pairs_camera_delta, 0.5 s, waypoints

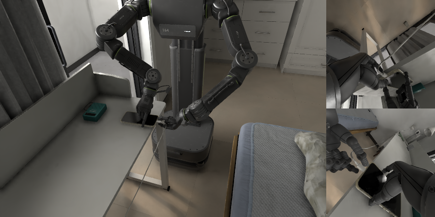R -79 49 1019, -11 76 64, -32 59 -74, 52, tips 10 -3 105, 14 85 105, 6 37 54, -8 35 49, -17 32 45. L -13 61 1004, -96 -13 25, -9 -70 -71, 14, tips 13 -21 104, 13 -57 105, 5 -37 62, -8 -34 56, -18 -33 50. Camera 1414, -6 -79 -61

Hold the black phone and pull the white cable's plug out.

R: position x=+0 y=+0 z=+1 rotation rx=+0.2 ry=+0.1 rz=-0.1 grip=-15 thumb thumb_x=+4 thumb_y=+35 thumb_z=+0 index index_x=+0 index_y=-36 index_z=+1 middle middle_x=+0 middle_y=+0 middle_z=+1 ring ring_x=+0 ring_y=+0 ring_z=+0 little little_x=+0 little_y=+0 little_z=+0 | L: position x=+0 y=+0 z=+0 rotation rx=-0.1 ry=+0.0 rz=-0.1 grip=-7 thumb thumb_x=+0 thumb_y=-5 thumb_z=+0 index index_x=+0 index_y=+5 index_z=+0 middle middle_x=+0 middle_y=+0 middle_z=+0 little little_x=-1 little_y=+0 little_z=+0
